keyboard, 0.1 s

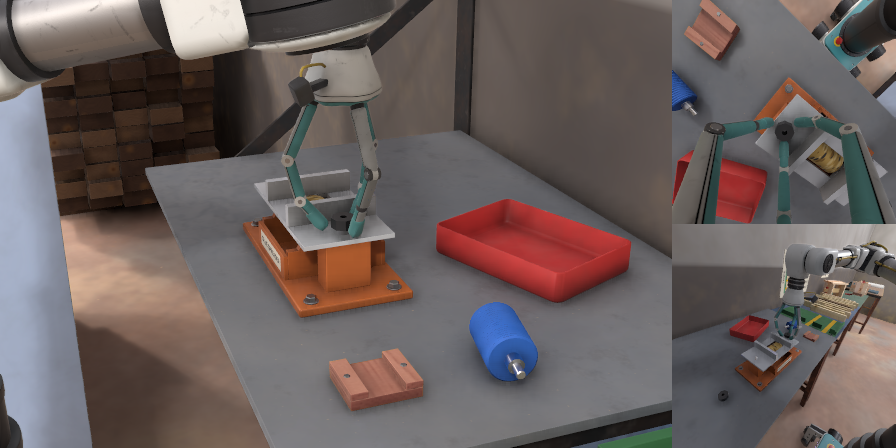R 2 404 989, 0 100 0, -48 0 88, 36, tips 0 -24 200, 21 12 199, -21 12 200. Camera 1297, -1 38 92, 100 2 0

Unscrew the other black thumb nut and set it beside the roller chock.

> e13
